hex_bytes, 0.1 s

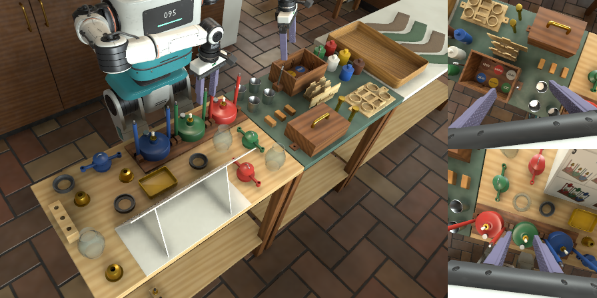R 22 853 966, 0 100 0, -67 1 -74, 53. L 348 830 1272, 24 97 -9, -36 0 -93, 128. Base. Camera 1059, 8 76 65, 100 -10 0

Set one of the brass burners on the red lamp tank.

8019278437FC80C79A8E8800800800800800800000800800800
